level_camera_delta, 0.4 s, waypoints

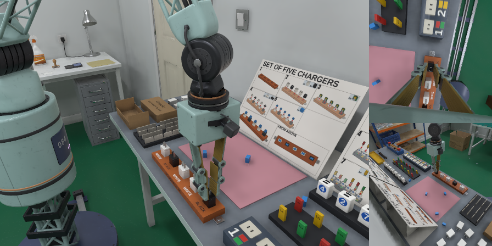R 40 466 541, 0 100 0, -88 0 -47, 22. Base. Camera 536, -2 45 89, 100 5 0

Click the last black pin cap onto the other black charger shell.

R500511500500500500478 B500500500
